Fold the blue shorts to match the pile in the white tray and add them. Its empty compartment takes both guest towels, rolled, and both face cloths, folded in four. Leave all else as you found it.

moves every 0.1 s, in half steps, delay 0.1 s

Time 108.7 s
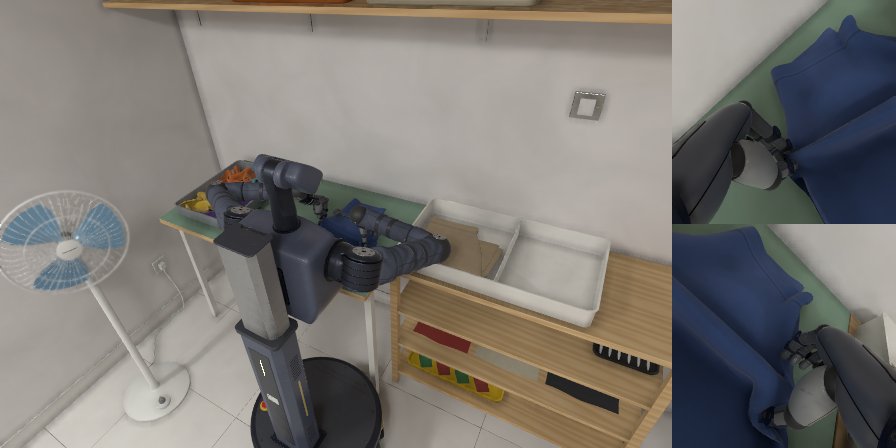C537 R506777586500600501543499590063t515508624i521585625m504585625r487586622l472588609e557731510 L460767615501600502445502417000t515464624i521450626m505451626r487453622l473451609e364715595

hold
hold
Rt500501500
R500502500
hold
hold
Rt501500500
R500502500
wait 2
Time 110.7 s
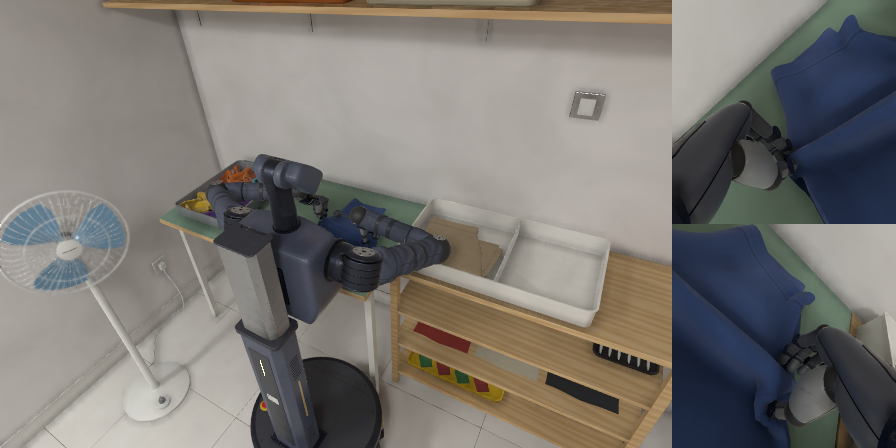C537 R506778586500600501543499590042t515518624i521575625m504573625r487574622l473579610e557731510 L460767615501600502445502417000t515464624i521450626m505451626r487453622l473451609e364715595

Rt500504500i500495500m500495500r500494500l500497500
Rt500504500i500495500m500495500r500494500l500497500
Rt500504500i500495500m500495500r500494500l500496500
R499502498t500504500i500494500m500495500r500494500
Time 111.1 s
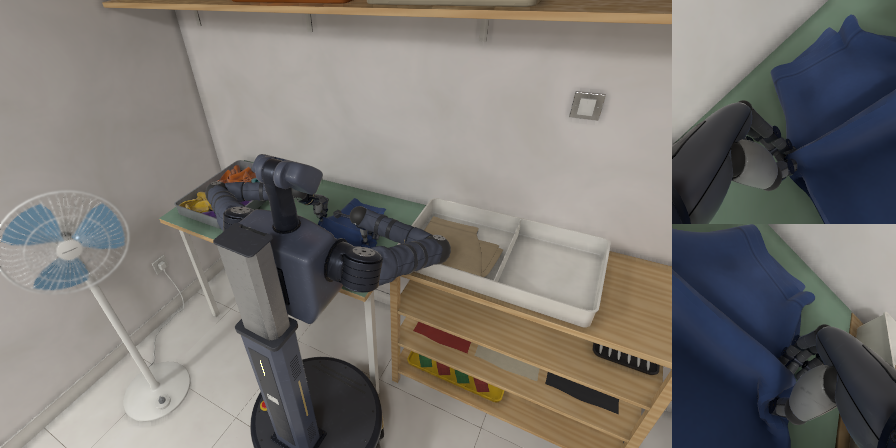C537 R506778586500600501543499590034t515521624i521572626m504568625r487567622l472576610e557731510 L460767615501600502445502417000t515464624i521450626m505451626r487453622l473451609e364715595

Rt500505500i500494500m500495500r500494500l500496500
Rt501505500i500493500m500494500r500494499l500496500
Rt501505500i500492499m500494499r500494499l500496500
Rt500505500i500491499m500493499r500494500l500495500
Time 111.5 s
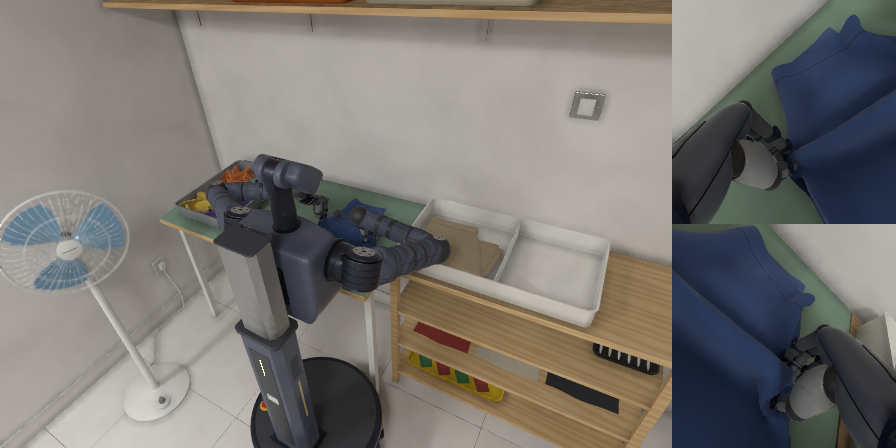C537 R506778586501600501543499590025t515526624i521567626m504564626r487560622l472571610e557731510 L460767615501600502445502417000t515464624i521450626m505451626r487453622l473451609e364715595

Rt500505500i500492499m500493499r500495500l500495500
Rt500505500i499493500r500495500l500494500
Rt500506500i499497499m500494499r500494500l500494500
Rt500506500m500493500r500495500l500494500
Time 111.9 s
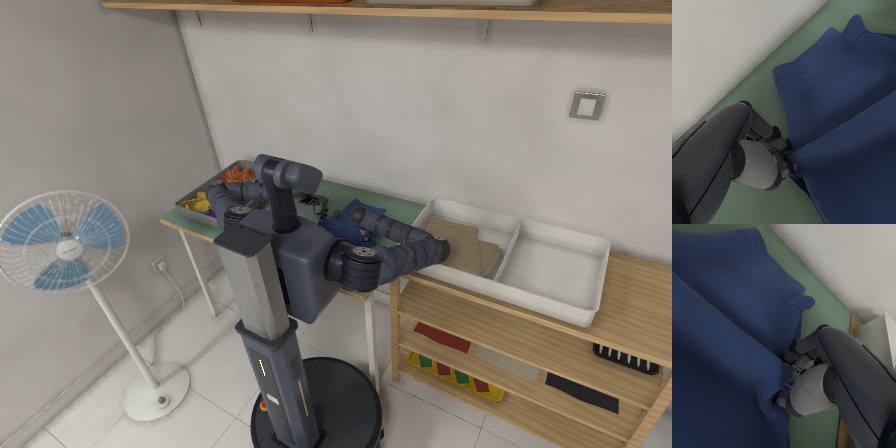C537 R506778586501600501543499590015t515531625i522562627m504559626r487553622l472565610e557731510 L460767615501600502445502417000t515464624i521450626m505451626r487453622l473451609e364715595

Rt500507499m500493499r500496500l501494500
Rt500507500m501492499l501494500
R501502497t500507499m501497498l500494500
Rt500507500l500494499
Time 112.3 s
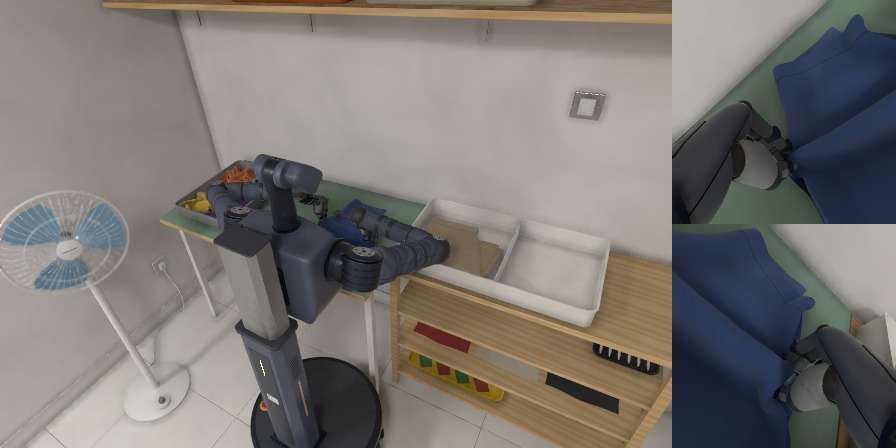C537 R506778586500600501543499590008t515536625i521562626m503556627r487548622l472557610e557731510 L460767615501600502445502417000t515464624i521450626m505451626r487453622l473451609e364715595

Rt500509499l500494499
hold
Rt501506498i500496499m500496498r500504500l500502500
Rt501511496i500492498m500494498r500503500l500503500
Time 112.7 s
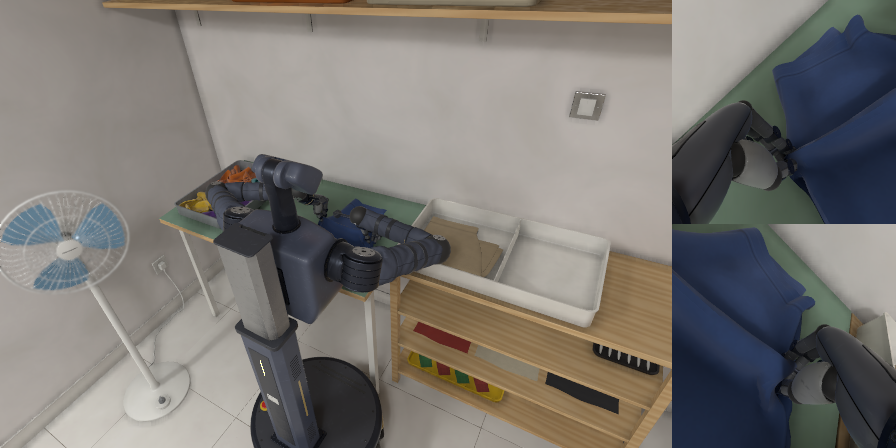C537 R506778586500600501543499590004t514540626i521563626m504556626r487547622l472550609e557731510 L460767615501600502445502417000t515464624i521450626m505451626r487453622l473451609e364715595

Rt502517493i500489497m500493497
Rt502517493
hold
hold
